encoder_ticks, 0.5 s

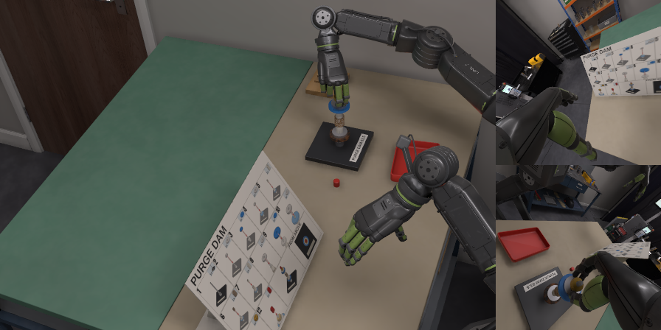R joints 124 69 -119 43 133 -112 -104, 395 -561 195, 1 0 -100, 8 100 0, 26, tips 14 27 124, 24 68 125, 6 68 126, -10 43 56, -22 42 51. L joints 114 22 -70 81 -105 103 -124, 526 76 364, 0 0 -100, -100 0 0, 96, tips 15 12 123, 21 -106 124, 4 -106 125, -13 -107 122, -28 -104 102. Torso joints 397. Base. Camera 838 887 1459, -8 -71 -70, -97 21 -10
3454,2831,690,2535,3558,774,868,26,14,27,124,24,68,125,6,68,126,-10,43,56,-22,42,51,3346,2293,1254,2969,858,3219,633,96,15,12,123,21,-106,124,4,-106,125,-13,-107,122,-28,-104,102,397,0,0,2048

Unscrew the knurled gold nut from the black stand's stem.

3620,3102,762,2968,3244,1092,1663,29,14,25,125,24,69,126,6,69,126,-10,41,61,-21,41,55,3345,2293,1254,2968,857,3218,631,96,15,12,123,21,-106,124,4,-106,125,-13,-107,122,-28,-104,102,398,0,0,2048
